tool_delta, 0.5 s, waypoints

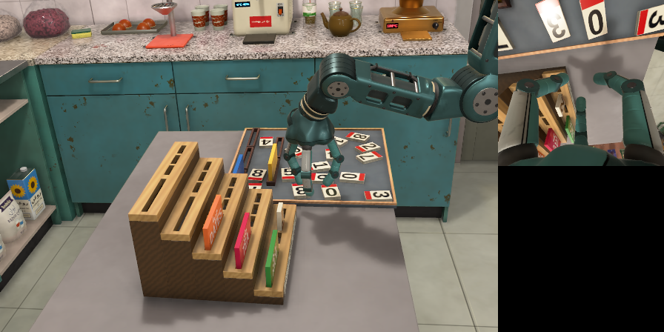R 96 557 990, 2 100 -7, 70 -6 -71, 46, tips 0 -31 153, 27 16 152, -27 16 152. Base. Camera 644, -3 46 89, 100 6 0

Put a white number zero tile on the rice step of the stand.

R574498543501498465501t500499500i500500500m500500500 B500500500
